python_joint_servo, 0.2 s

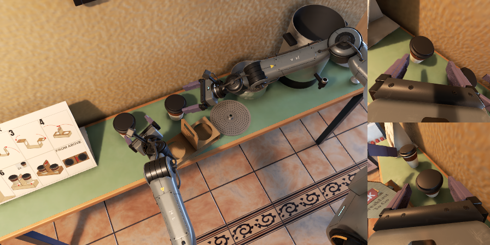R joints 100 23 -123 81 -6 -10 -69, 722 -4 127, 67 55 -50, 64 -77 0, 94. L joints 70 41 -68 79 -35 -24 -76, 769 215 137, 80 -24 -55, -11 -96 26, 94. Torso joints 375. Base. Camera 290 495 1177, 31 -35 -88, -76 -65 -1
right.servo_j([1.740, 0.399, -2.146, 1.418, -0.110, -0.168, -1.201])
right.gripper.move(0.094)
left.servo_j([1.219, 0.717, -1.190, 1.372, -0.607, -0.422, -1.325])
left.gripper.move(0.094)
torso.move(0.375)
base.move(0.000, 0.000, 0.000)

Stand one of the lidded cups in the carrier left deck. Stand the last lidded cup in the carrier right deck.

right.servo_j([1.738, 0.398, -2.145, 1.418, -0.111, -0.172, -1.201])
left.servo_j([1.250, 0.654, -1.260, 1.311, -0.531, -0.547, -1.428])
